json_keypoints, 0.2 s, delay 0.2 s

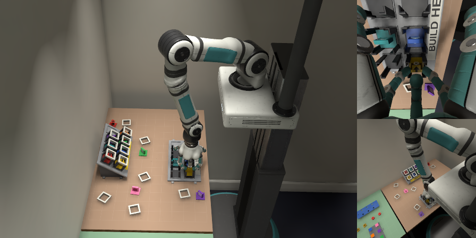R 278 111 908, 0 0 -100, -57 82 0, 90, tips 0 -119 127, 111 -36 129, 13 16 148, 12 -17 93, -19 -7 148. Base. Camera 361 1300 2219, -1 -76 -65, -100 0 3
{"arm": {"points": [278.0, 111.2, 1027.5, 309.4, 65.6, 907.6, 246.9, 156.5, 907.4], "thumb": [0.0, -118.6, 127.4], "index": [111.3, -36.1, 129.5], "middle": [12.7, 15.9, 147.9], "ring": [12.1, -16.7, 92.8], "little": [-19.2, -6.8, 148.0]}, "base": [0.0, 0.0, 0.000]}

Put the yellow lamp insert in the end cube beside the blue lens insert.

{"arm": {"points": [277.3, 111.0, 1017.9, 304.7, 71.5, 898.0, 250.4, 150.3, 897.8], "thumb": [0.0, -118.9, 127.4], "index": [111.3, -36.0, 129.4], "middle": [4.3, 8.2, 142.7], "ring": [12.0, -16.7, 92.8], "little": [-9.0, -0.5, 142.6]}, "base": [-0.1, 0.0, 0.000]}
